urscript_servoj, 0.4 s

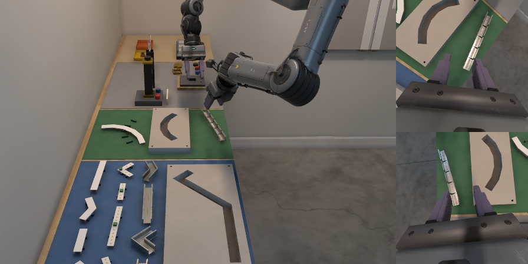R joints 63 86 -125 113 -15 13 -155, 235 -327 178, 11 61 -79, 98 -19 -1, 46. L joints 34 29 -89 111 -32 -39 -128, 246 -78 171, 8 -57 -82, -98 -20 5, 46. Torso joints 727. Base. Camera 771 1261 845, -29 -83 -48, -95 32 2
servoj([1.0998, 1.5015, -2.1800, 1.9679, -0.2586, 0.2318, -2.7134]) # right
rq_move(131) # right
servoj([0.5897, 0.5016, -1.5537, 1.9295, -0.5517, -0.6882, -2.2300]) # left
rq_move(131) # left
set_torso([0.727])
set_base([0.000, 0.000, 0.0000])

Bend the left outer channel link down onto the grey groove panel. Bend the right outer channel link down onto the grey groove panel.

servoj([1.0922, 1.5114, -2.1816, 1.9562, -0.2486, 0.2475, -2.7311]) # right
servoj([0.6125, 0.5084, -1.5779, 1.9267, -0.5158, -0.6134, -2.3516]) # left
set_base([0.000, 0.000, -0.0001])
